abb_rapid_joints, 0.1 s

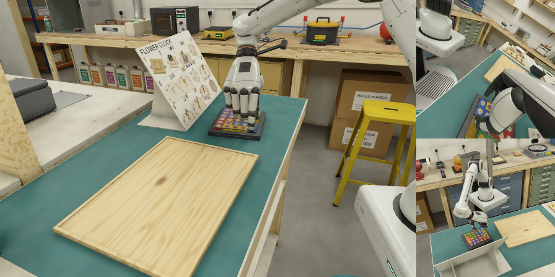R joints 49 35 80 -117 -117 86, 439 -334 51, -10 2 -99, 14 99 0, 39, tips 22 25 176, 21 108 178, 9 62 105, -14 57 94, -30 56 84. Torso joints 466. Camera 468 472 424, 13 -87 -48, -99 -13 -3
MoveAbsJ [49.3,34.8,79.8,-117.1,-116.9,85.8], vmax, fine, tool0;
g_MoveTo 38.8;
Set_thumb [21.7,24.9,176.4];
Set_index [21.2,107.9,178.2];
Set_middle [9.2,62.1,105.1];
Set_ring [-14.3,57.3,93.7];
Set_little [-30.3,55.7,84.4];
Set_torso [466.0];

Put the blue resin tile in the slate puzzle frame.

MoveAbsJ [49.3,34.3,79.3,-116.3,-118.3,87.1], vmax, fine, tool0;
g_MoveTo 43.5;
Set_thumb [20.7,20.0,176.4];
Set_index [21.2,112.9,178.2];
Set_middle [9.2,62.1,105.3];
Set_ring [-14.4,57.2,94.0];
Set_little [-30.5,55.8,83.9];
